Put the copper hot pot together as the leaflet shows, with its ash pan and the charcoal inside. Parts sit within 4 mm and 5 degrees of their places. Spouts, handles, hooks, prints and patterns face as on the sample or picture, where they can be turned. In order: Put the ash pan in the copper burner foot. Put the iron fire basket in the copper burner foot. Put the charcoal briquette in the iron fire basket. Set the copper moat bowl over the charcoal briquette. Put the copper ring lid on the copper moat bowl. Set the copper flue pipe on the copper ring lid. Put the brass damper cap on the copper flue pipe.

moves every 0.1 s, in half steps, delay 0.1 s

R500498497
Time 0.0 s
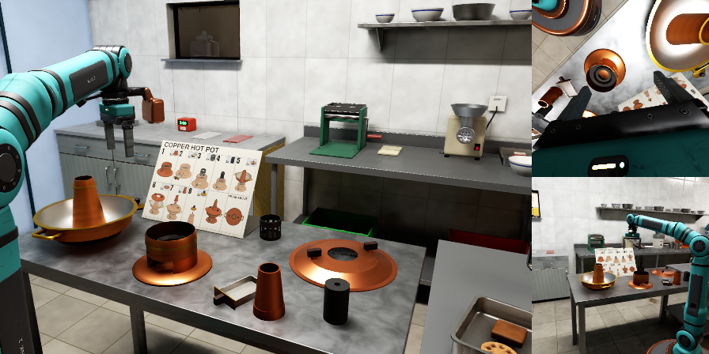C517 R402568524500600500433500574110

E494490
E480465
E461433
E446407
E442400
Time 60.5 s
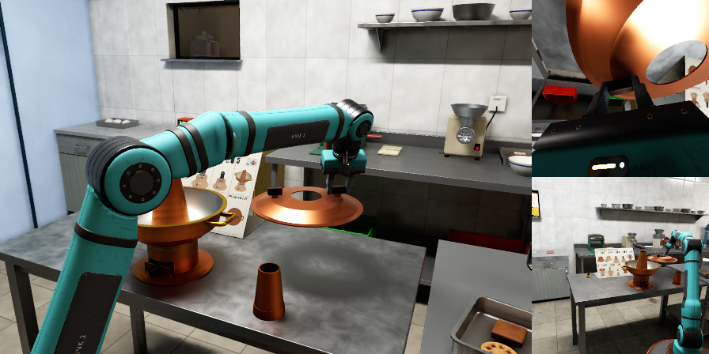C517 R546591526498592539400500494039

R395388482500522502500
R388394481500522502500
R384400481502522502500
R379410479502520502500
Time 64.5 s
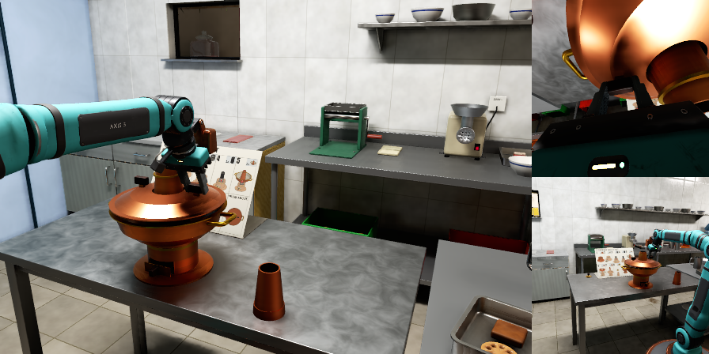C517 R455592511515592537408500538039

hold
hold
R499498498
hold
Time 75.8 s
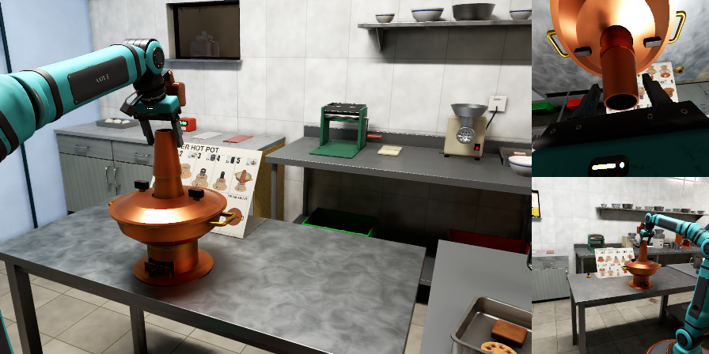C517 R434561519510594532404501528073

R499496498
R499486496
R498470492
R497446488
R494424487
R488416495
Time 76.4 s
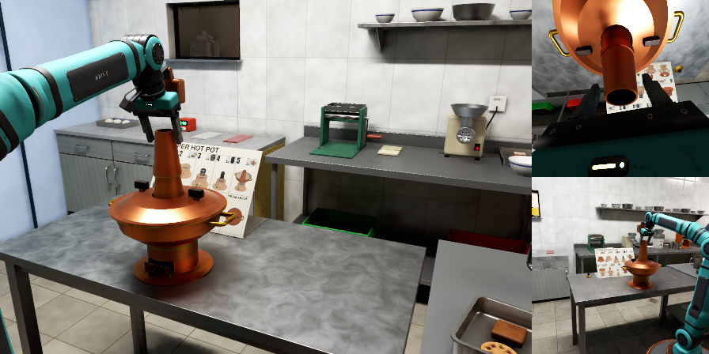C517 R434556518510594532404501528073

R478420509500500500474
R462436534
R447454561502502499500
R435482585
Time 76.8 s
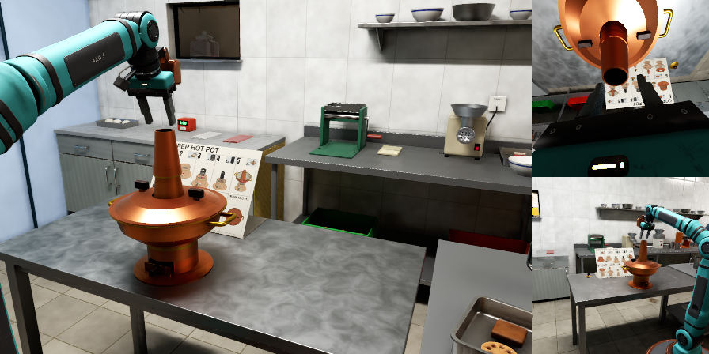C517 R431544520510594532404501528047

R426512603502504499500
R424538610
R427558612502504499500
R431570609503504501500
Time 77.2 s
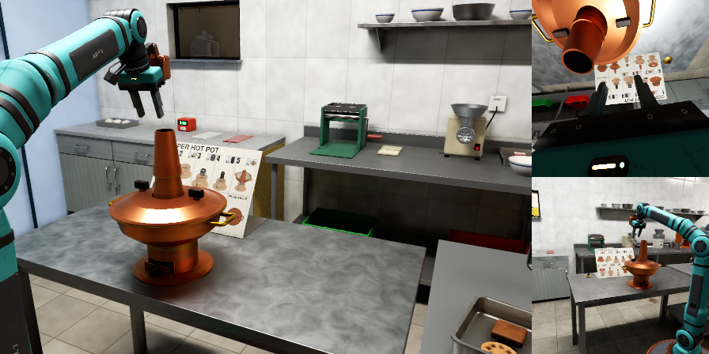C517 R419546536511594532405501530047

R436578604504504501500
R438584602504504501500
R440588600504504501500
R441590600504504499500
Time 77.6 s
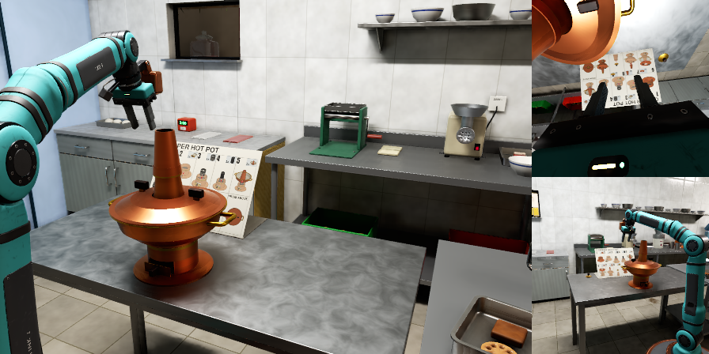C517 R409559553512594533405501532047

R443592600504506499500
R443594598
R446592598504506501500
R444594597
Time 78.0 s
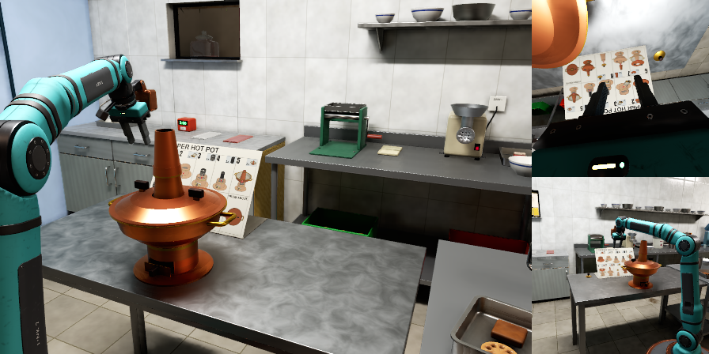C517 R400574570514593534406501535047

R445594598504506500500
R443594597
R446594598504506499500
R446594597
